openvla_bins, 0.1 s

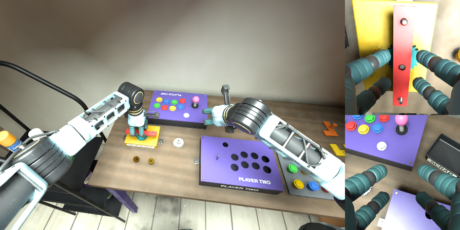R 155 -1 601, -12 -2 99, 98 -14 11, 33, tips 19 -25 131, 19 24 131, -19 24 131, -19 -24 131. L -140 69 725, 0 64 77, -9 77 -63, 27, tips 18 22 130, 19 -21 130, -19 -22 130, -19 21 130. Base. Head -7 50. Camera 681, 0 -64 -77

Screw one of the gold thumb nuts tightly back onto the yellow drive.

128 128 128 128 128 128 75 128 128 128 128 128 128 128 128 128 128 128 128 135 133 118 128 119 117 59 128 135 130 128 116 132 128 118 131 128 139 132 128 128 128 128 128
